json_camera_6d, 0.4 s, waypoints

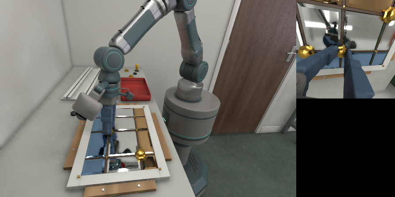R -145 113 550, -9 95 30, -3 30 -95, 22. Base. Camera 405, 8 -88 -48
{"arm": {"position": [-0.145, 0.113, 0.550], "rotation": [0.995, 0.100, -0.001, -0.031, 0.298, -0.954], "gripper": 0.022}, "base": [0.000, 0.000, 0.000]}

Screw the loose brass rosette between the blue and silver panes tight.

{"arm": {"position": [-0.152, 0.111, 0.554], "rotation": [0.583, 0.431, -0.689, -0.775, 0.041, -0.630], "gripper": 0.000}, "base": [0.000, 0.000, 0.000]}
